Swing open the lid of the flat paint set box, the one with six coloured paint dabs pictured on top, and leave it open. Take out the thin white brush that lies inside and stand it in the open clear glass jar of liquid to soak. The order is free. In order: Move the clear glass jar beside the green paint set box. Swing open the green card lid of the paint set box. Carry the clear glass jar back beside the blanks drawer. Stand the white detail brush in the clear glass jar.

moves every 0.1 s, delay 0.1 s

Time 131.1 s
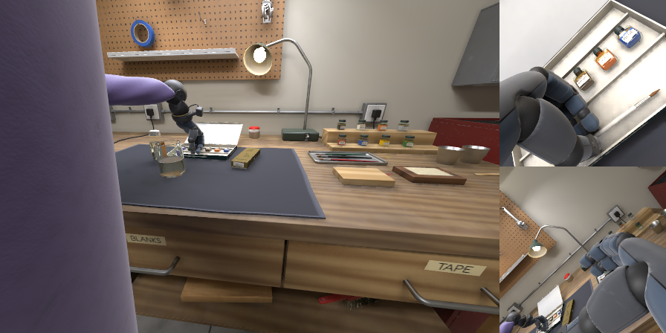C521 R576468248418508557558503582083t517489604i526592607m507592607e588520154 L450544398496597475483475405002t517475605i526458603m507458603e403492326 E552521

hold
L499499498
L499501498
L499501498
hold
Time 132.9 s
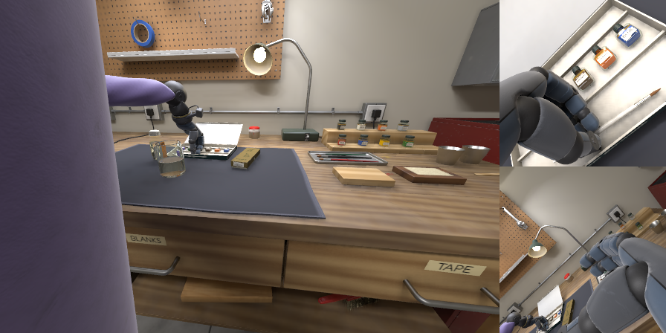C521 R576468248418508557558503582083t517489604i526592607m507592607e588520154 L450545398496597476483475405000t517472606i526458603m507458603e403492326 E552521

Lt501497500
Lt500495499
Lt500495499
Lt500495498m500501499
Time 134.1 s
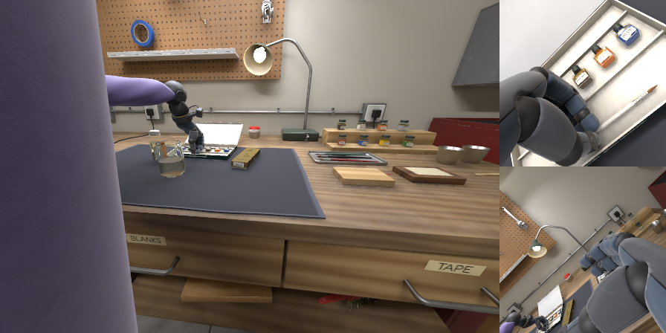C521 R576468248418508557558503582083t517489604i526592607m507592607e588520154 L450545398496597475483475405000t517473605i526459602m507459602e403492326 E552521

Lt500502500m500499500
Lt499500500i500499500
hold
hold
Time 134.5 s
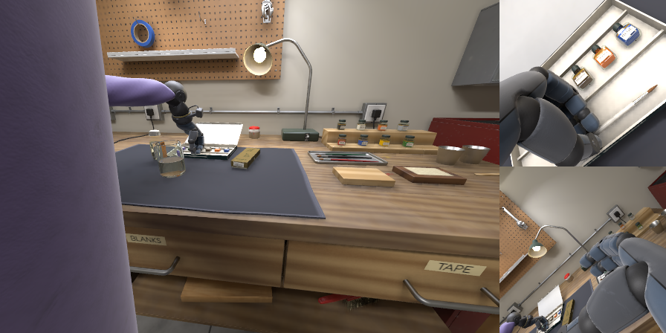C521 R576468248418508557558503582083t517489604i526592607m507592607e588520154 L450545398496597476483475405000t517474606i526458602m507458602e403492326 E552521

L499498499504500499500
L500498498507500499500
hold
L500498498502500499500
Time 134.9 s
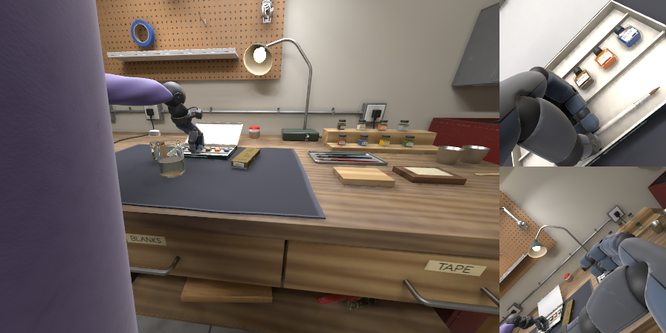C521 R575467248418508557558503582083t517489604i526592607m507592607e588520154 L450545398496598481483481403000t517474606i526458602m507458602e400489325 E552521

hold
hold
hold
hold
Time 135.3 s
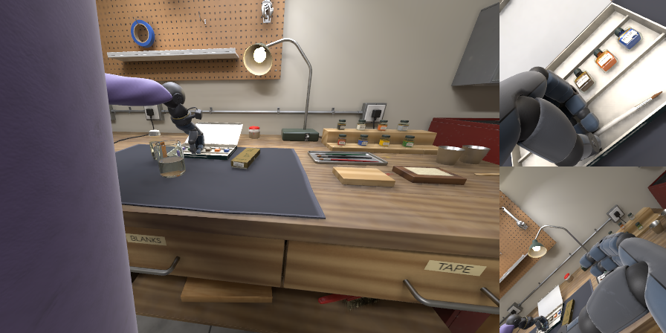C521 R576468248418508557558503582083t517489604i526592607m507592607e588520154 L451545398497598482483482403000t517474606i526458602m507458602e400489324 E552521

L499495498
L499492498
hold
hold
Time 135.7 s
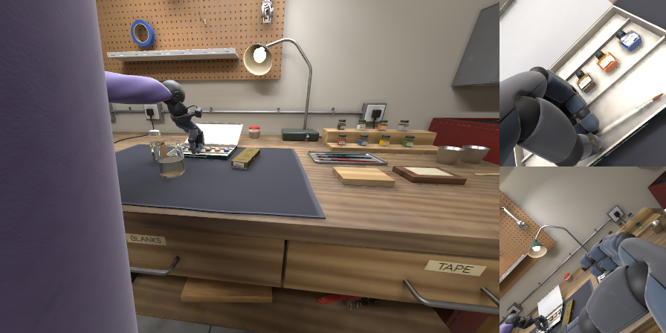C521 R576468248418508557558503582083t517489604i526592607m507592607e588520154 L451543398497598482483482403000t517474606i526458602m507458602e400489325 E552521

hold
Lt500499500
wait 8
L498500498497500501500
L498502498495500501500
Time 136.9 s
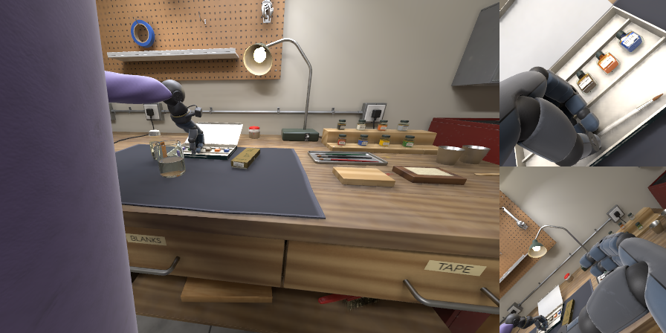C521 R575468248418508557558503582083t517489604i526592607m507592607e588520154 L450544398496598480483480404000t517473606i526458602m507458602e401489325 E552521

L499502498496500501500
L500502498
L499501498500500500500
hold
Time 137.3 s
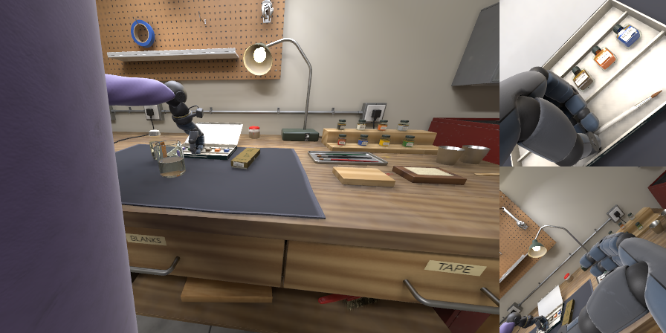C521 R576468248418508557558503582083t517489604i526592607m507592607e588520154 L451545398496597477483476404000t517473606i526458602m507458602e402491326 E552521

L499498498
Li500500501
Lt500498500m500501500
hold
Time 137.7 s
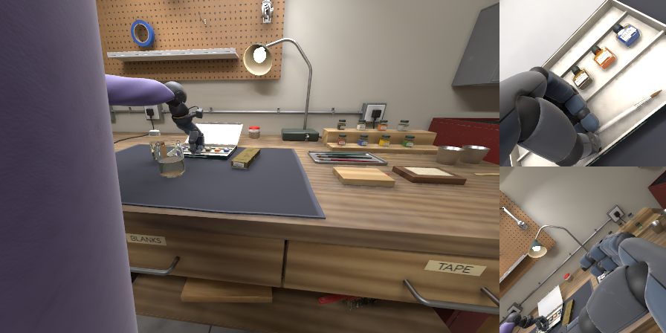C521 R576468248418508557558503582083t517489604i526592607m507592607e588520154 L450545398496597477483476404000t517473606i526458603m507458603e402491326 E552521

Lt500498500
Lt500498500i500499500
hold
Lt500498500
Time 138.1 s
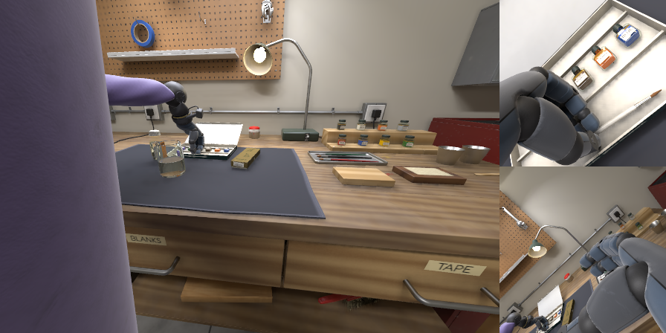C521 R576468248418508557558503582083t517489604i526592607m507592607e588520154 L450545398496597477483476404000t517472606i526458603m507458603e402491326 E552521

Lt500498500
Lm500500499
hold
hold
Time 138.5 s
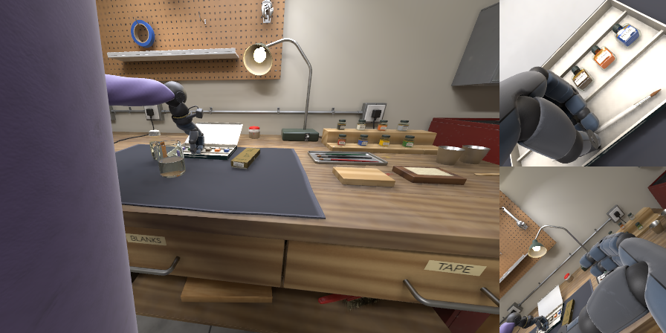C521 R576468248418508557558503582083t517489604i526592607m507592607e588520154 L450545398496597477483476404000t517471606i526458602m507458602e402491326 E552521

L499495498
L499492498
L499492498t500500499m500501500
hold
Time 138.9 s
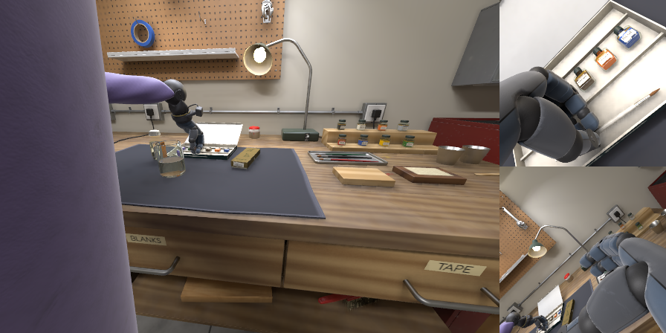C521 R576468248418508557558503582083t517489604i526592607m507592607e588520154 L450543398496597477483476404000t517470606i526458602m507458602e402490326 E552521

L500498498
hold
L501498498
L511495497502500500500
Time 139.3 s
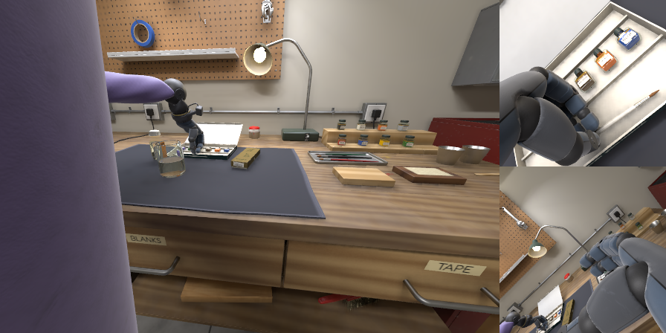C521 R576468248418508557558503582083t517489604i526592607m507592607e588520154 L451543398496597477483476404000t517471605i526458603m507458603e402490326 E552521

L522492496503500499500
L528494496
L529496497
L530498498
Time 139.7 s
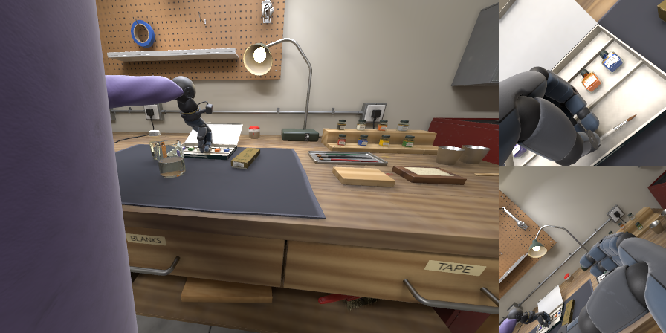C521 R576468249418508557558503582083t517489604i526592607m507592607e588520154 L462541397497598479483479404000t517471605i526458603m507458603e408496328 E552521

L527498499
L516499499
L505498498
L500498498
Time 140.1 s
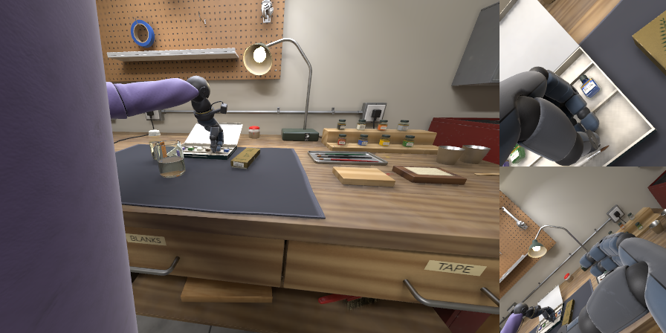C521 R575467248418508557558503582083t517489604i526592607m507592607e588520154 L470541397496598479482479404000t517471605i526458603m507458603e414500329 E552521

hold
Lt499507501i500505497m500505497
hold
Lt499506501i500505497m500505497
Lt500504500i500503497m500504497
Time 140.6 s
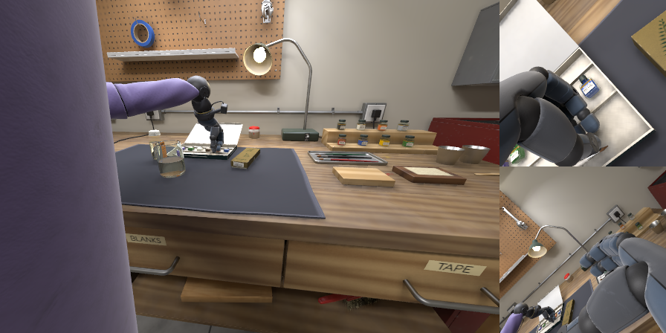C521 R576468248418508557558503582083t517489604i526592607m507592607e588520154 L470541397496598479482479404000t517476606i526462600m507462600e414500329 E552521

hold
Li500501498m500502498
Li500501498m500502498
hold
Lm500502498
Li500500499
Lm500501499
hold
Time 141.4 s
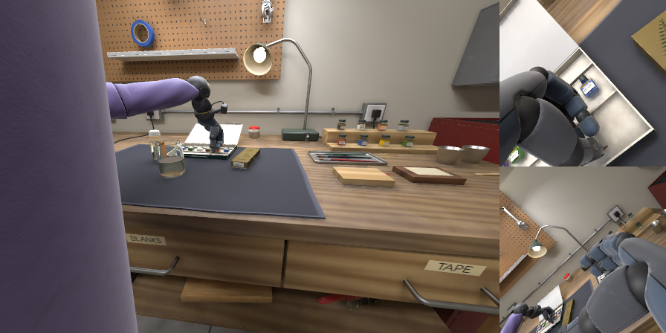C521 R576468248418508557558503582083t517489604i526592607m507592607e588520154 L470541397496598479482479404000t517479606i526466595m507466595e414500329 E552521

hold
L499502499
L499505499
L500506498
L500505498
L499504499
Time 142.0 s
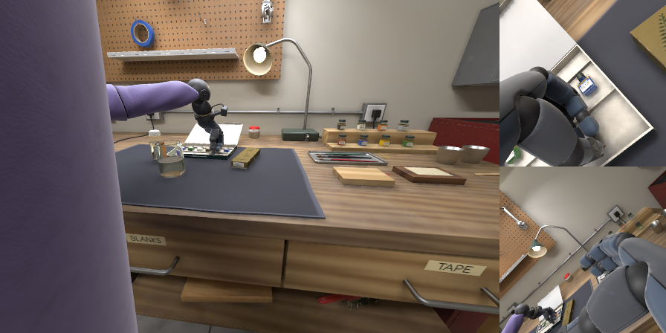C521 R575468248418508557558503582083t517489604i526592607m507592607e588520154 L470543397496598479482479404000t517479606i526466595m507466595e414501329 E552521

L499503499
hold
Lt500501500
hold
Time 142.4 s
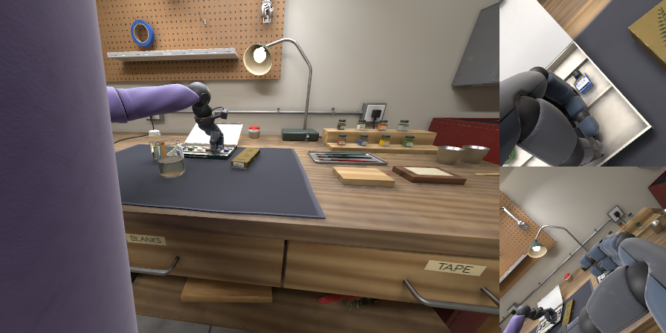C521 R575468248418508557558503582083t517489604i526592607m507592607e588520154 L470545397497598479482479404000t517479606i526466595m507466595e414502329 E552521

hold
Lt501500501
Lt502499501
hold
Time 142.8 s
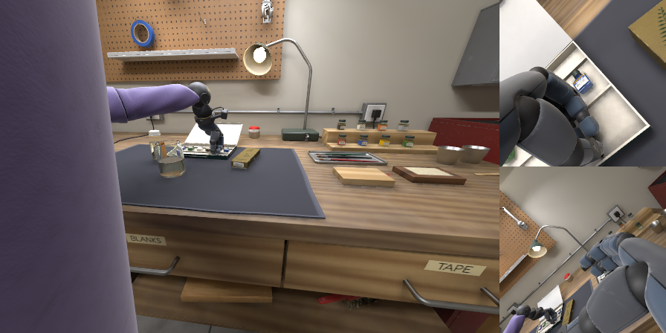C521 R576468248418508557558503582083t517489604i526592607m507592607e588520154 L470545397496598479482479404000t517480606i526466595m507466595e414502329 E552521

Lt501500500
Lt501502500
Lt500504500
Lt500505500
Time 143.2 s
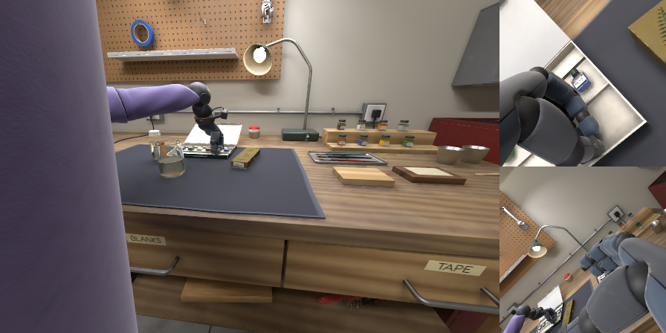C521 R576468249418508557558503582083t517489604i526592607m507592607e588520154 L470545397496598479482479404000t518480607i526466595m507466595e414502329 E552521

L500498498
L500495498t500504499
L500495499
L500496501t500501500
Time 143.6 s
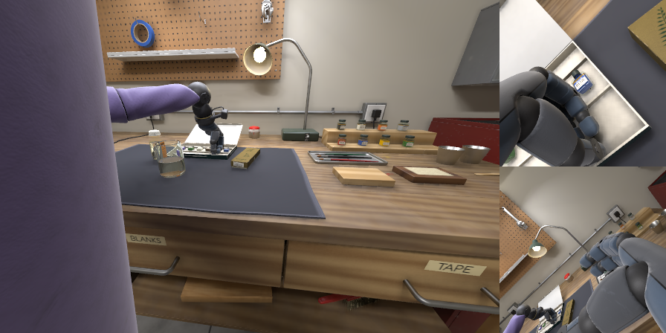C521 R575468248418508557558503582083t517489604i526592607m507592607e588520154 L470544397496598479482479404001t518483606i526466595m507466595e414502329 E552521

L500497501t500497500
Lt499496500
L500498499t499496500
hold
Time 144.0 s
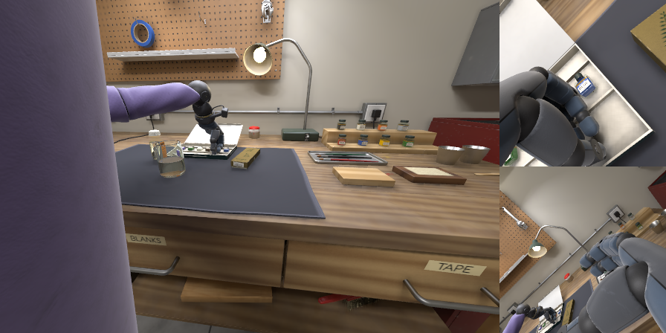C521 R575468248418508557558503582083t517489604i526592607m507592607e588520154 L470544398496598479483479404000t517481606i526466595m507466595e415502329 E552521

hold
L500497500504500500500
L500496501511500498500
L500496501511500498500
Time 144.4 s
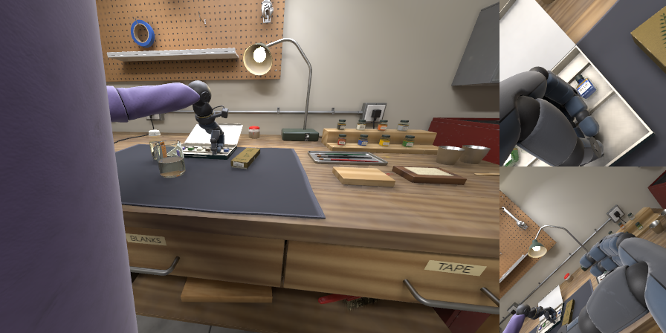C521 R576468248418508557558503582083t517489604i526592607m507592607e588520154 L470543399498599487482487402000t517479606i526466595m507466595e413501328 E552521

L500499499
hold
L500501499
hold
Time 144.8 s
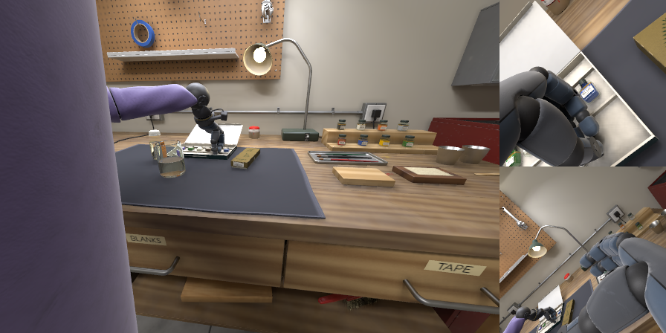C521 R576468248418508557558503582083t517489604i526592607m507592607e588520154 L471544399498600491482491402000t517479606i526466595m507466595e411501328 E552521

hold
L499499498t500501500
Lt500502501
L499500499
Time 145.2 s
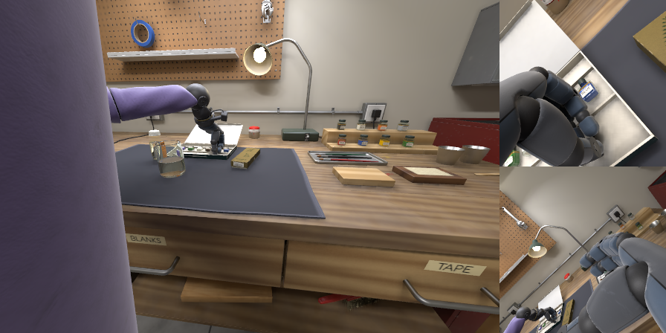C521 R575468248418508557558503582083t517489604i526592607m507592607e588520154 L470544399498600491482491402000t517480606i526466595m507466595e411501328 E552521

hold
L500500498t500502500
L500500498
Lt501502500
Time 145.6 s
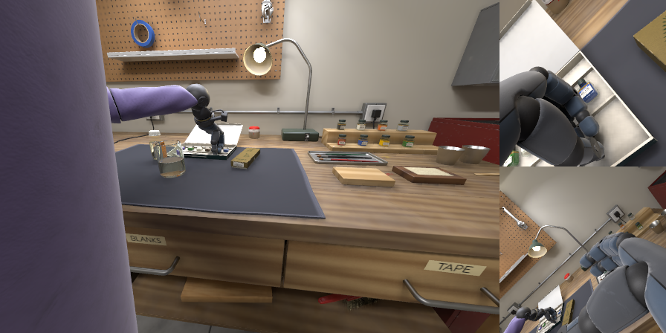C521 R575468248418508557558503582083t517489604i526592607m507592607e588520154 L471544399498600491482491402000t516481607i526466595m507466595e411501328 E552521

Lt501502500
Lt501501499
Lt501501499
L499500499t502500500
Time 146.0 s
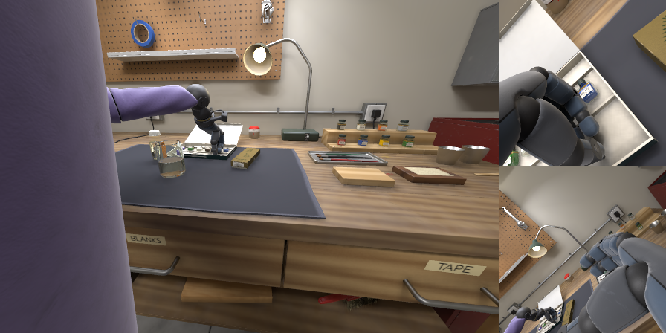C521 R576468248418508557558503582083t517489604i526592607m507592607e588520154 L471544399498600491482491402000t517482606i526466595m507466595e411501328 E552521

L498500499t502498500
L497500499t502496500
L497500499
Lt501496500
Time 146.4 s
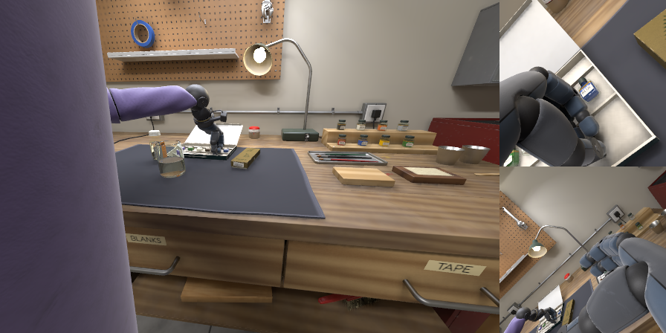C521 R576468248418508557558503582083t517489604i526592607m507592607e588520154 L470545399498600491482491402000t519481606i526466595m507466595e411501328 E552521

L498500499t500496500
Lt499496500
hold
Lt498497500
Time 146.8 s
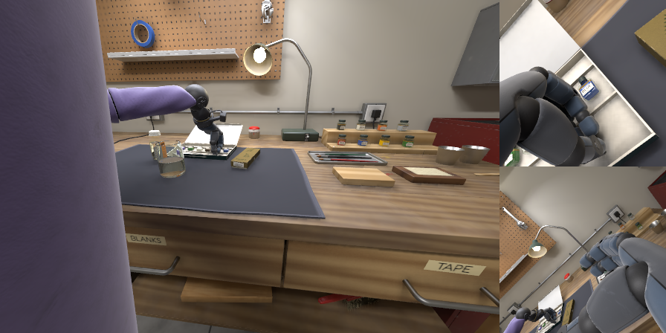C521 R576468248418508557558503582083t517489604i526592607m507592607e588520154 L470544399498600491482490402000t519479606i526466595m507466595e411501328 E552521

Lt498499500
Lt497500500
L500499499t497503500
Lt496505500
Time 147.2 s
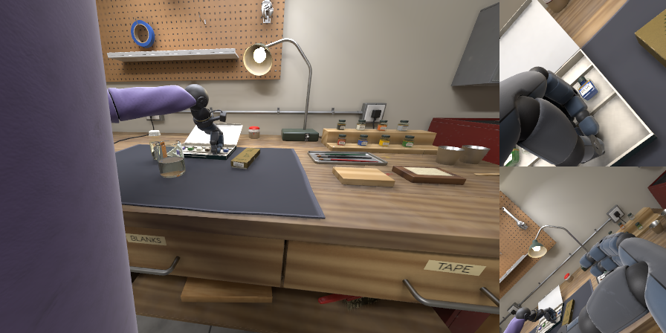C521 R576468249418508557558503582083t517489604i526592607m507592607e588520154 L470544399498600491482490402000t518479606i526466595m507466595e411501328 E552521

L497499500t497506500
L493498500t498506500
L490498500t499504500
L491498500t500500501
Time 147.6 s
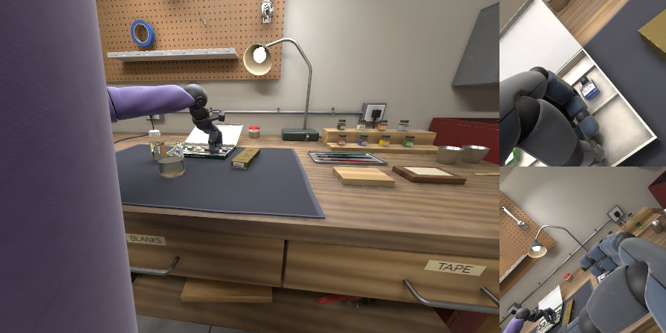C521 R575467248418508557558503582083t517489604i526592607m507592607e588520154 L467544399498600491482491402002t515484606i526466595m507466595e409500327 E552521

L491498500t501496500
L492498500t501495500
L495499500t502493500
L498499499t502493500
